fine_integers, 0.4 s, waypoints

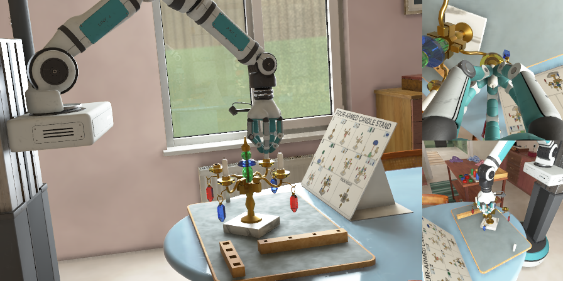R 615 198 232, -4 -5 -100, 96 27 -5, 11, tips 0 -12 145, 12 -3 146, 7 11 146, -9 11 146, -13 -4 146. Base. Camera 435 -1369 543, 1 99 -17, 100 -3 -9
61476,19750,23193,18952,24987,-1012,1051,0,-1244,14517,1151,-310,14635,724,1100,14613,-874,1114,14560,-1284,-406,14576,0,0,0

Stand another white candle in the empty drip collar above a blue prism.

61065,19361,23193,18990,25007,-1034,1383,0,-1486,14487,1349,-414,14638,812,1212,14580,-1007,1217,14510,-1463,-516,14533,18,-59,2
